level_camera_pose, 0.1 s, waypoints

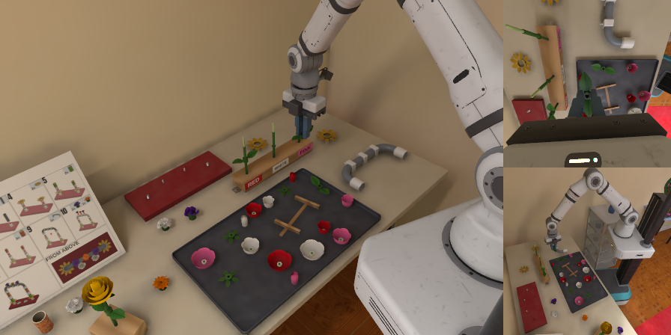R 105 641 924, 0 100 0, 72 0 -70, 13. Base. Camera 1553, -4 63 77, 100 6 0
R526660481500600500572500430013 B500500500

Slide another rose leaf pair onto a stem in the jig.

R517656492500600501568501427011
